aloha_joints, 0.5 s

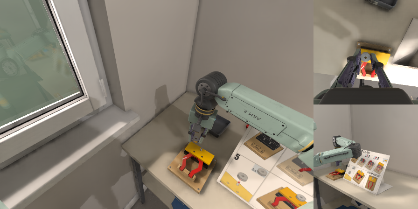R joints 52 98 -79 120 -78 95 -108, 629 67 99, 0 0 -100, -4 -100 0, 25. Torso joints 611. Base. Camera 231 39 571, 68 36 -64, 47 -89 0
[0.901, 1.708, -1.384, 2.099, -1.356, 1.659, -1.884, 0.21, 0.611, 0.000, 0.000, 0.000]

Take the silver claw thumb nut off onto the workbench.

[0.695, 1.695, -1.484, 1.988, -1.430, 1.593, -1.734, 0.00, 0.611, 0.000, 0.000, 0.000]
